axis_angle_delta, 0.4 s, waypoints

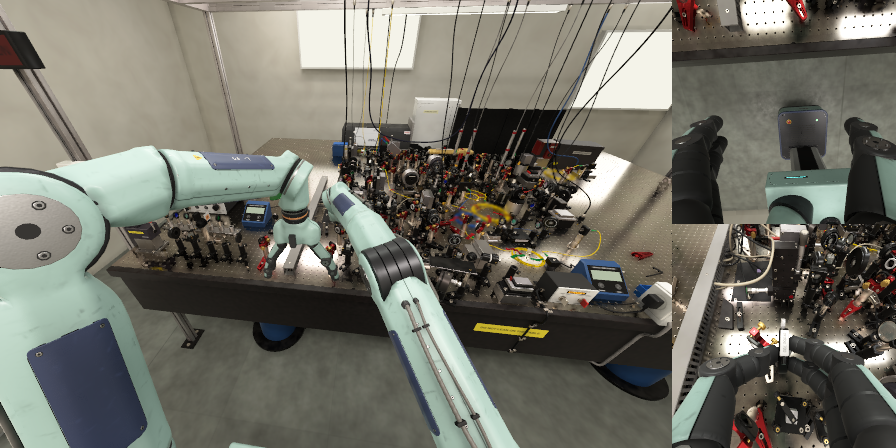R 877 65 1058, 63 -7 -77, -8 -100 2, 7, tips 0 -16 176, 15 13 177, -15 13 178. L 507 162 1147, 0 0 -100, 0 -100 0, 152, tips 0 92 177, 15 -91 178, -15 -91 178. Camera 58 11 1626, 82 10 -57, 12 -99 0

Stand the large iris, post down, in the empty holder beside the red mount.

right position: 0.0 0.0 -1.2; rotation: -0.28 -0.81 -0.52 0.8; gripper: 0.0; thumb: 0.0 2.7 -1.4; index: 0.0 -1.9 -0.9; middle: 0.0 -2.3 -1.0
left position: 0.0 0.0 0.0
